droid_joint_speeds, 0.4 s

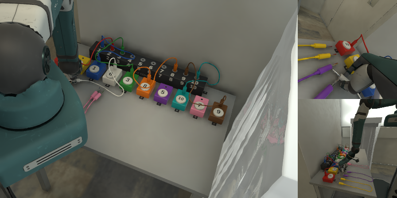R joints -55 88 87 -35 -1, 351 446 735, 4 4 -100, 55 83 5, 4, tips 14 33 124, 16 60 125, 7 44 67. Torso joints 831. Base. Camera -12 -411 1653, 46 48 -75, 79 -60 9

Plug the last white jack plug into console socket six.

[0.07, 0.09, 0.04, -0.28, 1.15, 0.98, 0.000, 0.000, 0.000, 0.000, 0.000, 0.000, 0.000, 0.000, 0.002, 0.000, 0.000, 0.000, 0.000]
